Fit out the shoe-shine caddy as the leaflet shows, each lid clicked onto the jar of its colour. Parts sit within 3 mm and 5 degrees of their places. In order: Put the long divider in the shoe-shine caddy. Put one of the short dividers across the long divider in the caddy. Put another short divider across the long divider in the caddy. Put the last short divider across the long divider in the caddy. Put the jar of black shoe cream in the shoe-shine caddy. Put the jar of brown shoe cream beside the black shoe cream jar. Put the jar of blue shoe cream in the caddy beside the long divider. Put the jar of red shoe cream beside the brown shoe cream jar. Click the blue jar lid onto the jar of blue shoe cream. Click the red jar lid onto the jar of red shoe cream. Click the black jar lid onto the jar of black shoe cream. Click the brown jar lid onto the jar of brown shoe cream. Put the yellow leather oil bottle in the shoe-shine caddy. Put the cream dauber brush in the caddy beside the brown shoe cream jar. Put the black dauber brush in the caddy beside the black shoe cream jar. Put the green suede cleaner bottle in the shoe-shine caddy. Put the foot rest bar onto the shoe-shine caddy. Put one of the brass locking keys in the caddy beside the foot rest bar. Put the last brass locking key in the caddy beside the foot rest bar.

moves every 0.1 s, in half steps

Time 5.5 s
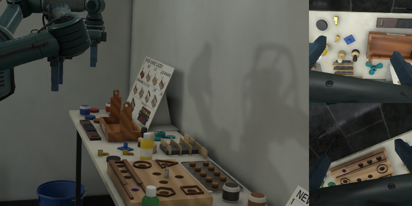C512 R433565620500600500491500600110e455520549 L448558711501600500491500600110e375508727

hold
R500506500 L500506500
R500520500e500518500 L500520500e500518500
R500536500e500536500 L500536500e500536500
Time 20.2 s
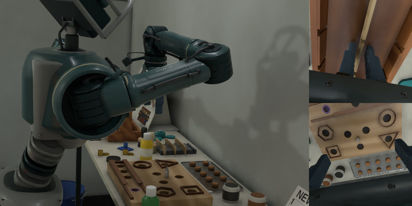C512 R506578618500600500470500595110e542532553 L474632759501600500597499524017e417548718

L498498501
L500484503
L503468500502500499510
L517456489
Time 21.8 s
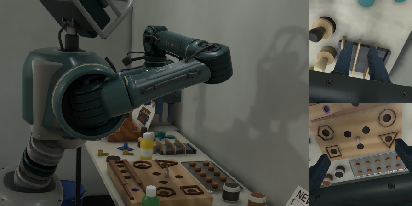C512 R506578618500600500470500595110e542532553 L521614727501600500596499528027e447579717

L579536445
L566538454500498500500
L542532473
L520524486
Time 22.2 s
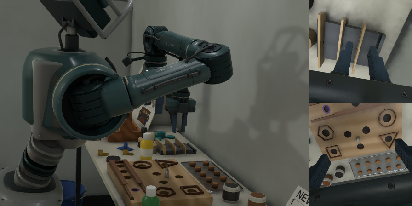C512 R506578618500600500470500595110e542532553 L533621719500600500596500529027e460584712

L506512495
hold
hold
L499514498
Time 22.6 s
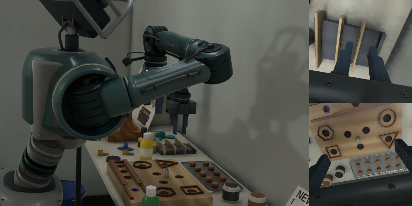C512 R506578618500600500470500595110e542532553 L534623719501600500596499529027e460585712

L499526496
L499536496498502501500
L500536497
L500534500
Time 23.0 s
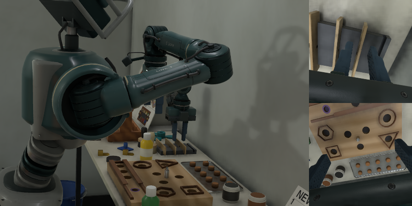C512 R506578618500600500470500595110e542532553 L533630718500600500596500528027e459587711

L500528500
L500516500
hold
hold
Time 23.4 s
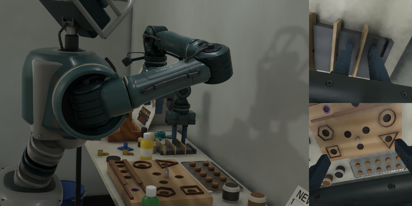C512 R506578618500600500470500595110e542532553 L533633718500600500596500528027e459588711

L500500500500500500473
hold
hold
hold
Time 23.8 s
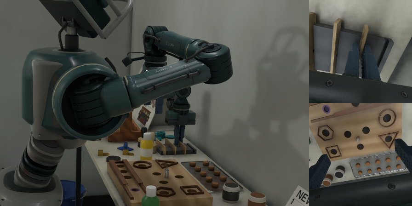C512 R506578618500600500470500595110e542532553 L533633718500600500596500528005e459588711

hold
hold
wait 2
L500482500
L497464503500496500500
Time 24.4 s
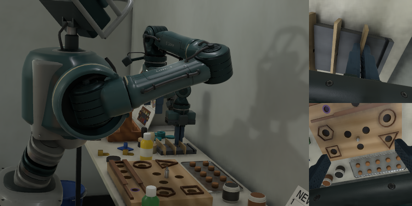C512 R506578618500600500470500595110e542532553 L533632718500600500596500528004e459588711

L480450514502486499500
L462446526500474500500
L442448540500462500500
L430456547500454500500
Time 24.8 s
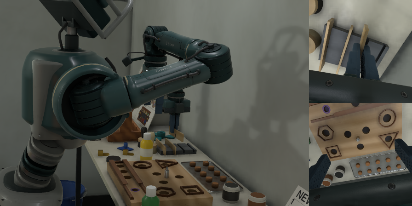C512 R506578618500600500470500595110e542532553 L526621723501600500590499544004e453584714

L421464552500448500500
L416470556498444501500
L415476557498444501500
L413480558501444502500
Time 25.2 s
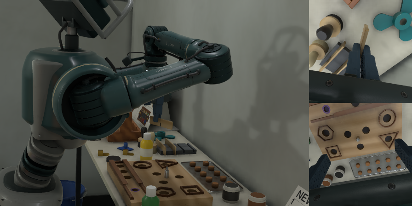C512 R506578618500600500470500595110e542532553 L509615734501600500566500576004e437577718

L413486558501442502500
L412494559500442500500
L412500559500442500500
L413502558500444500500
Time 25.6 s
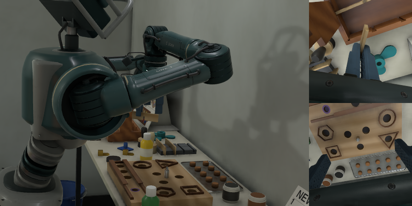C512 R506578618500600500470500595110e542532553 L490613747500600500528500596004e420561719

L415510557501444502500e457398486
L416514558503446500500e469424484
L422520553502450499500
L432522546500456500500
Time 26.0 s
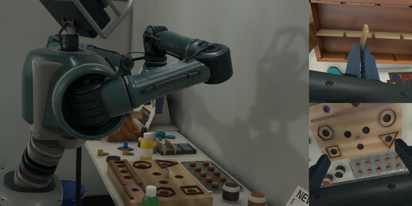C512 R506578618500600500470500595110e542532553 L475616757500600500494500600004e413544716

L454522530500470500500
L476520515501486502500
L491512505501496502500
hold
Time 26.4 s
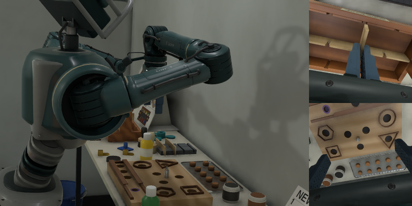C512 R506578618500600500470500595110e542532553 L467620762500600500475500597004e412542716

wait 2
L502502499
L502506499
L502508499499500498500
L502510499
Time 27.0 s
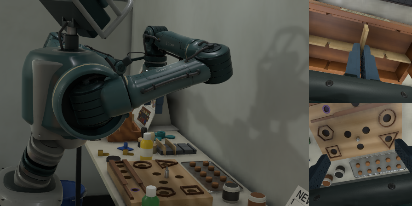C512 R506578618500600500470500595110e542532553 L467621762500600500475500597004e412543716

L503510500499502498500
L503512500
L502512499
L500510500
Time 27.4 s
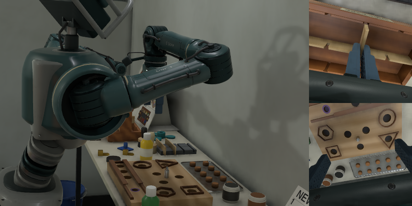C512 R506578618500600500470500595110e542532553 L467624762501600499476501597004e413544716

L500510500
L500510500
L500512500
L500516500
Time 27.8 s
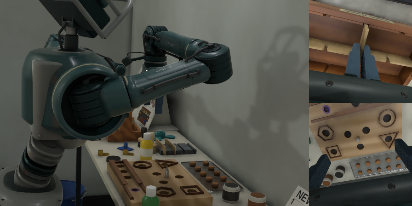C512 R506578618500600500470500595110e542532553 L467625762501600500476501597004e413545716

L500514500
L502512499
L502512499
L502512499
